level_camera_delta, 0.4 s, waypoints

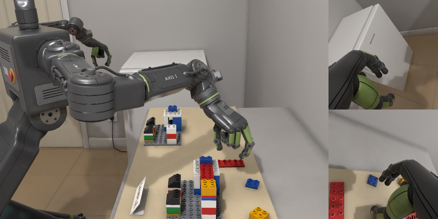R 159 409 731, 0 100 1, 81 0 -59, 52, tips 15 13 124, 24 79 125, 6 80 125, -10 41 66, -22 39 59. L -325 339 1514, 0 100 1, -78 0 -63, 42, tips 15 -18 124, 23 -75 125, 6 -75 125, -10 -40 66, -22 -39 59. Base. Camera 1312, -2 36 93, 100 5 0

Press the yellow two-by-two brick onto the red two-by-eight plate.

R535535342500526499500t500500500i500501500m500500500r500500500l501500500 L500501500500500500501t500500500i500500500m500500500l500500500 B500500500
